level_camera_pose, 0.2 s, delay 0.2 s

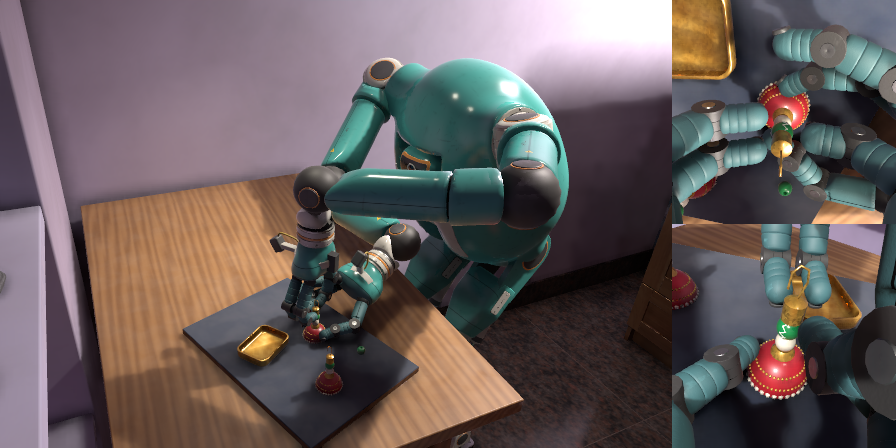R -11 627 758, -67 33 -66, -74 -22 64, 46, tips 0 -24 145, 12 57 147, -12 20 146. L -17 604 759, -1 100 -1, 52 1 85, 18, tips 0 18 129, 12 -17 131, -12 -17 131. Base. Camera 663, 2 49 87, 100 -4 0
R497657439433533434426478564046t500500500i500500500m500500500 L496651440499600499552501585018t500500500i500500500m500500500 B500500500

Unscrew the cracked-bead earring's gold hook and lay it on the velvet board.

R497657439433533434426478564031t500505499m500492498 L497651440499600499599501512018
